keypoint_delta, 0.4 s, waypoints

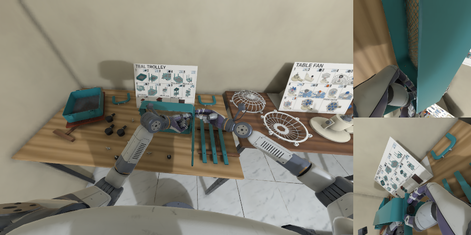R 111 458 418, -99 0 10, 9 41 91, 26, tips 15 26 124, 24 67 125, 7 67 126, -10 40 66, -21 39 60. L 66 465 409, 89 -6 45, -1 -99 -11, 0, tips 14 -41 124, 16 -53 125, 7 -45 63, -10 -43 55, -22 -42 50. Base. Head 5 49. Camera 619, 0 76 65, 100 0 0

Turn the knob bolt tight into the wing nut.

R500501501499522496501479504t500500500i500501500m500500500r500500500l500500500 L501500500499495499499504500t507484494i503514494m500500500r500500501l500500500 B500500500 E500500
